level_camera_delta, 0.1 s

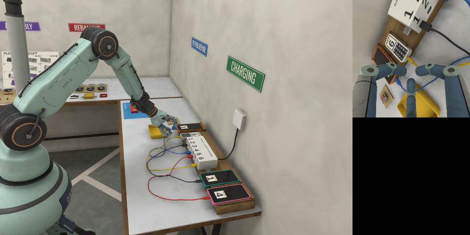R 9 622 1030, 64 75 15, -73 66 -18, 20, tips 0 -18 133, 15 9 133, -15 9 132. Base. Camera 708, 2 46 89, 100 -5 0

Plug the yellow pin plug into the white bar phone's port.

R481460495502500492535t500483503i515509504m485509504 B500500500
